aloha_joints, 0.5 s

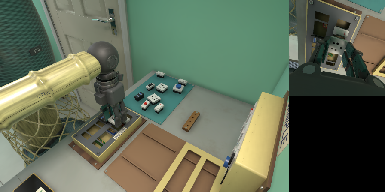R joints 86 46 93 117 -92 -92 -5, 651 -132 872, 0 0 -100, 97 -26 0, 43. Torso joints 571. Camera 924 -486 1321, -31 70 -64, 93 37 -4
[1.500, 0.804, 1.625, 2.036, -1.613, -1.598, -0.079, 0.38, 0.571]

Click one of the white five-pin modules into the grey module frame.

[1.496, 0.803, 1.613, 2.034, -1.624, -1.589, -0.080, 0.30, 0.571]
